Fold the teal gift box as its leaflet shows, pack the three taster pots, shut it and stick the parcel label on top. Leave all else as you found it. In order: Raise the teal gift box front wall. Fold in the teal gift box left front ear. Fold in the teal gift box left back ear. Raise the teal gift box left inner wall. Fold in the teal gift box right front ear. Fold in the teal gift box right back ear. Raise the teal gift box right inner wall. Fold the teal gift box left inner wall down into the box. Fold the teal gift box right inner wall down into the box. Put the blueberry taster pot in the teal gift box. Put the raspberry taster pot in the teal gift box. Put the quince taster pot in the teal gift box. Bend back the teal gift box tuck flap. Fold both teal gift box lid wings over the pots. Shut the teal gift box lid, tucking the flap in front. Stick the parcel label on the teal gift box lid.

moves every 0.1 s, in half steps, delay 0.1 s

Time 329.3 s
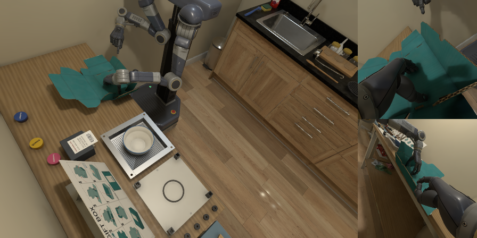C554 R445745539494591460489459409000t532579594i529610621m505540564r490538559l478538554e517713557 L451753463499600500566501425078t515499624i521408625m504405625r487405622l472404607e536722463

R512554514494512501500 Lt501497501i501500500m500502501
R507550505492512501500 Lt500498501
R499546492490512501500 Li500499500
R483534482492508501500e493502491 Lt501499500
R468518474e482514500 Lm500501500
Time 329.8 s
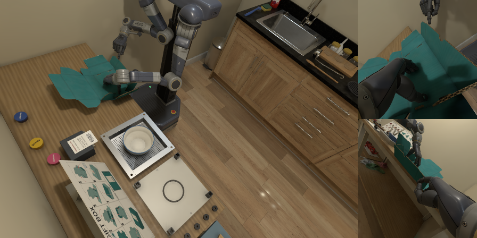C554 R445758538489588453480452415000t532579594i529610621m505540564r490538559l478538554e518711554 L451753463499600500567501425078t514499625i521407625m504405625r487405622l472404607e536722463

R456500474504496499500 Lt501500500
R452484476510488499500
R452474476514484498500 Lm500501501
R454474474518480498500
R458480472520476499500
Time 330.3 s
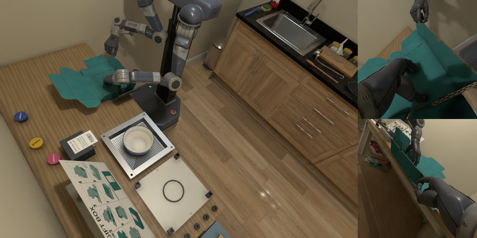C554 R433754531496592462490462408000t532579594i529609622m505540564r490538559l478538554e508720563 L451753463499600500566501425079t515500624i521407625m504405625r487405622l472404607e536722463

R461484469522474499500
R467484466522474501500i499502499
R473484463523474503500
R480484460525472503500
R486484459525472503500
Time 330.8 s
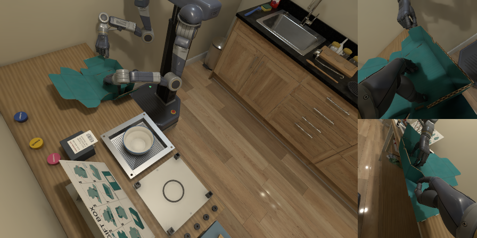C554 R424750523502599483515483403000t532579594i529609621m505540564r490538559l478538554e484729577 L451753463499600500566501425079t515500624i521407625m504406625r487405622l472404607e536722463

R494484456523474505500
R500484456523474507500
R510484456523472509500e403490513
R518484455521472509500
R527488460519474507500
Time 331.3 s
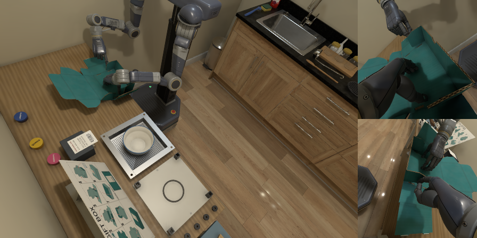C554 R425746511497600507541507409000t532579594i528609621m505540564r490538559l478538554e457728581 L451753463499600500566501425079t515500624i521407625m504406625r487405622l472404607e536722463

R538490467515476508500i500502500
R545496478513480508500
R550500485511482507500i501502500
R539500491506488503500
R518500498i502502499
